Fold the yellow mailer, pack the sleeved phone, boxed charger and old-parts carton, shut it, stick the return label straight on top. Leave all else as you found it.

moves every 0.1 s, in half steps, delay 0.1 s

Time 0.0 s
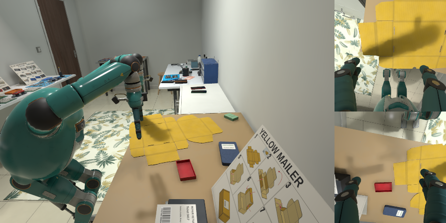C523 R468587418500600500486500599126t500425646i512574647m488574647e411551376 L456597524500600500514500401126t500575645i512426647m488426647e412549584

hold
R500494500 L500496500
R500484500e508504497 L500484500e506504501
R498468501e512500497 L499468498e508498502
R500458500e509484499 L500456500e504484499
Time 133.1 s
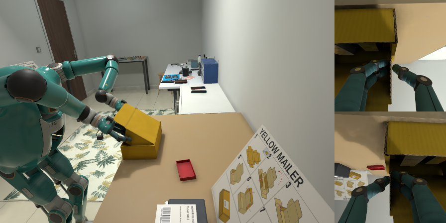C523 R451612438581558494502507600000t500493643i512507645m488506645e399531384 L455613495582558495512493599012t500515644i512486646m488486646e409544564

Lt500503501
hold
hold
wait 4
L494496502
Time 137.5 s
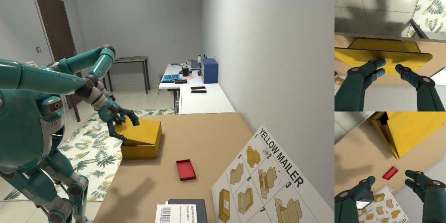C523 R459592421554583510549459577065t500458646i512540647m488540647e379515364 L436605473548587497507500600021t500520645i512482646m488481646e411527545

R555494519521526517500 L493544500500500512500e505520497
R554496517521526517500 L496540501500500512500i500497501
R554498517520526516500 L496524501501500509500
R553504516520526516500
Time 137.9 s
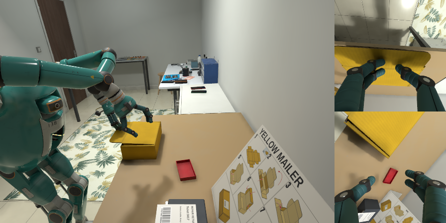C523 R471591425545588514568456558065t500458646i512540647m488540647e388517372 L434614474541591498506500600022t500520645i512480647m488481646e412532544

R551502517521524515500 L500500500
R550506518521526515500
R549510523523526514500 Li500499500
R549514530524526511500
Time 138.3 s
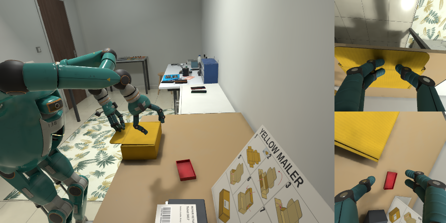C523 R482593429538590520583458536065t500458646i512540647m488540647e396524380 L434614474540592498507500600022t500520645i512480647m488481646e413533544

R548524540524526511500 Li500500501
R547532550524526508500 Li500501500
R545538554527526504500
R544538557527526504500e521548558
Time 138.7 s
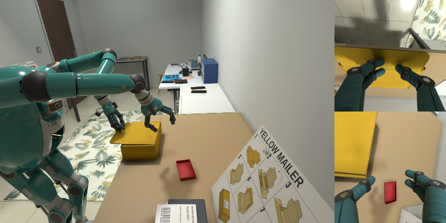C523 R492598439536589530591460511065t500458646i512540647m488540647e403535391 L434614474540592498507500600022t500520645i512480647m488481646e413533544

R541542559527526504500 Li500501499
R538548561524524504500
R522564560516516502500 Li500501500
R504572554507508500500
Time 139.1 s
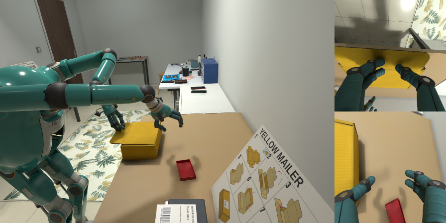C523 R501608452539583539592463487065t500458646i512540647m488540647e407547406 L434614474540592498507500600022t500520645i512481646m488481646e413533544

R497548533504504499500
R499516510502502499500
hold
hold
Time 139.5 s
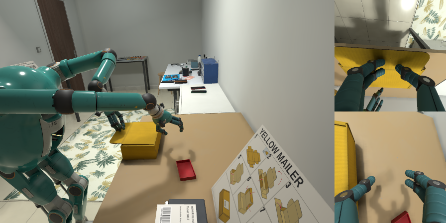C523 R501617458540582540592463484065t500458646i512540647m488540647e408554412 L434614473540592498507500600021t500520645i512481647m488481646e413533544

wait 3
R501502497 Li500499500
hold
R500500500
hold
hold
R487516509
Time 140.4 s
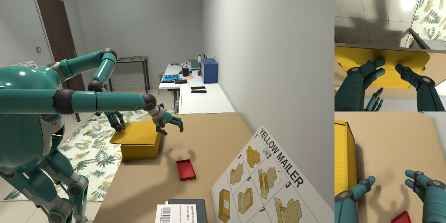C523 R501617458540582540592463484065t500458646i512540647m488540647e408555412 L434614474540592498507500600022t500520645i512481646m488481646e413533544

R475528516 L500502500
R480522510 L490514499501500504500
L479528501500500507500
L475534502501500509500
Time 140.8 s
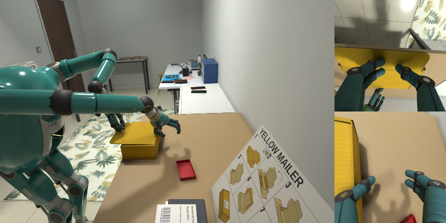C523 R498621460540582540591463484065t500458646i512540647m488540647e407554408 L433615474539592498507500600022t500520645i512481646m488481646e413533544

L479536501501500509500
L494536502501500509500
Rt500498500 L506534501501500509500
L506524501t500501501m500499501
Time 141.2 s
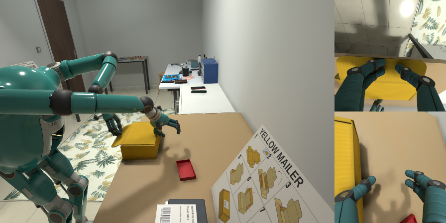C523 R497621460540582540592463484064t500459646i512540647m488540647e407554408 L429622474533594498507500600021t500520645i512481646m488482646e414537544

Rt500497500 L498514504502500506500
L468506506502500518500m500496503
Rt500496500 L443496508504500528500e499492506
L453472505503500534500m500495503e497482507
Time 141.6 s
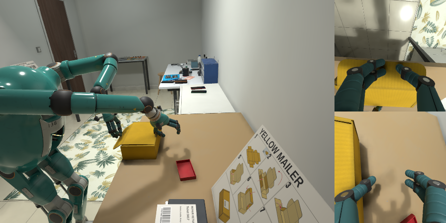C523 R497621460540582540592464484064t500459646i512540647m488540647e407554408 L426624474526596498507500600022t500521646i512481647m488483645e414539544

L475450502503500534500
L496438501503498534500m500499500
Rt500497499 L504438499502500532500m500501499
Rt500497499 L504462499500500522500m500502499
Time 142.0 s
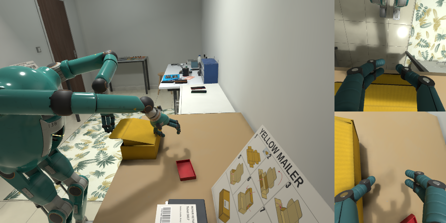C523 R497621460540583540592464484065t500458646i512540647m488540647e408554408 L419615475502600501507499600024t500521646i512481647m488479648e413535546

L502488499
L500500500
L500500500
Rt500498500 L501504502501500502500
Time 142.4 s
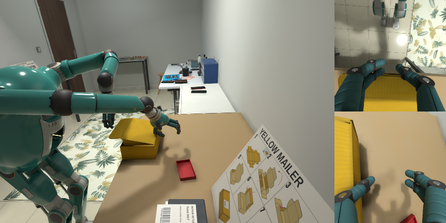C523 R497621460540583540592464484066t500457645i512540647m488540647e408554408 L420610474492600500507500600023t500521646i512481647m488481647e413535546

L506522501500502507500
Rt500498501 L508538502502502513500
L520528501501500509500
Rt500499501 L529510498500500500500
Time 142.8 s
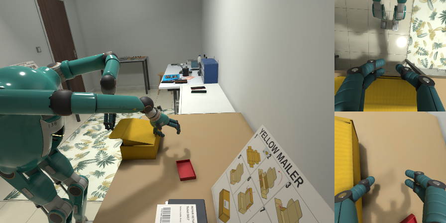C523 R497621460540583540592463484066t500457645i512540647m488540647e408554408 L420615475487599501508500600023t500521646i512481647m488481647e414538545

L538500497498500494500e500496493
L542500499499498491500e500494493
L545500499500496488500m500500499e500496493
Rt500493500 L544502498500496488500e500498493
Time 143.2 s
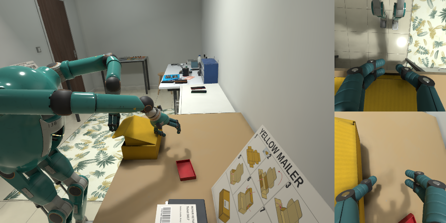C523 R498620460540582540592463484062t500461646i512540647m488540647e408554408 L426616474488599501509500600023t500521646i512481647m488481647e414539544

L542500499500498488500
Rt500492499 L541500497500498488500
Rt500492499 L539500498498498487500m500501500
Rt500492499 L539500498498498487500
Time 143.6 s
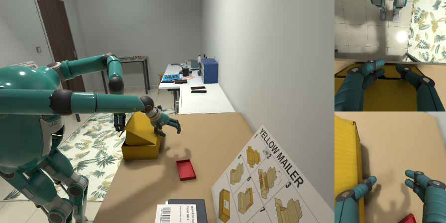C523 R498620460540582540592463484063t500461646i512540647m488540647e407554409 L434616474496600501509500600023t500521646i512481647m488481646e414539542

Rt500492499 L539500498498498487500
Rt500492499 L529498500499498484500t500504499i500496500m500496500
L484494515498498487500t500512499i500488500m500486500
Rt500493500 L436486527500498488500t500520500i500480500m500475500e488468544
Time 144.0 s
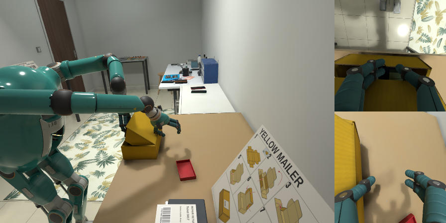C523 R498620460540582540592464484065t500458645i512540647m488540647e407554409 L442617473506600500508500600024t500521646i512480647m488480646e414539542

L427470524499498491500t500518500i500482500m500473499e486458538
Rt500496500 L441452508500500493500m500478498
L472432487500500493500m500490499
Rt500498500 L499414469m500503501
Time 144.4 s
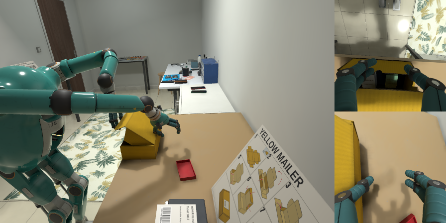C523 R497620460539583540592464484069t500454645i512540647m488540647e407554409 L429611478514599499508500600066t500541646i512461647m488454646e411531549

Rt500499500 L511408462499500496500m500508501
Rt500500501 L511414462499494496500e491454468
L507448478492458498500e492466477
Rt500501500 L505482492484418501500m500502500e495482492
